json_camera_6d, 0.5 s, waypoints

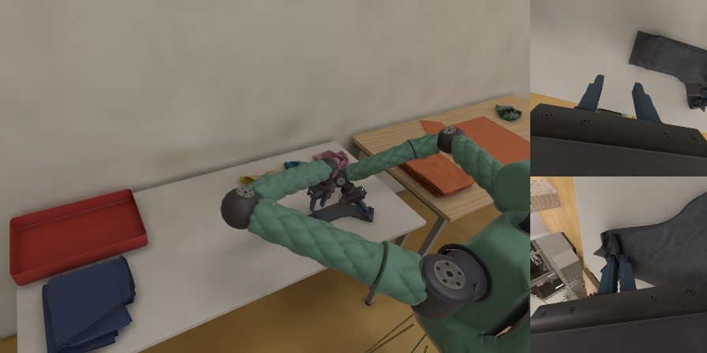R 480 162 1675, 64 74 23, -66 37 65, 6. L 223 126 1491, -9 76 64, 84 -29 46, 45. Base. Camera 1990, 9 -76 -65
{"right": {"position": [0.480, 0.162, 1.675], "rotation": [-0.395, 0.567, -0.723, -0.663, 0.369, 0.651], "gripper": 0.006}, "left": {"position": [0.223, 0.126, 1.491], "rotation": [-0.538, -0.580, 0.611, 0.838, -0.292, 0.461], "gripper": 0.045}, "base": [0.000, 0.000, 0.000]}

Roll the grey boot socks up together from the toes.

{"right": {"position": [0.478, 0.164, 1.676], "rotation": [-0.393, 0.568, -0.723, -0.657, 0.377, 0.653], "gripper": 0.007}, "left": {"position": [0.223, 0.127, 1.491], "rotation": [-0.538, -0.581, 0.611, 0.838, -0.292, 0.461], "gripper": 0.045}, "base": [0.000, 0.000, 0.000]}
